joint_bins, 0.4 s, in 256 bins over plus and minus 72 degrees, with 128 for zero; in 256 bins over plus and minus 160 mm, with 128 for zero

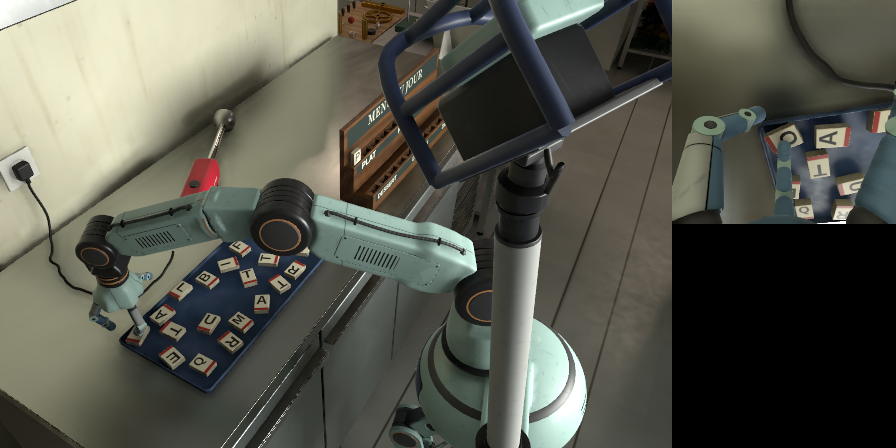R joints -12 56 45 -6 65 158, 677 133 34, 11 -4 -99, -80 -60 -6, 102, tips 0 -32 147, 98 57 127, -27 16 147. Torso joints 268. Base. Camera 24 723 971, 22 -72 -66, -96 -29 -1

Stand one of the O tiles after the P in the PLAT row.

127 122 141 127 122 130 187 128 128 128 128 128 128 124 129 128 128 128 128 128
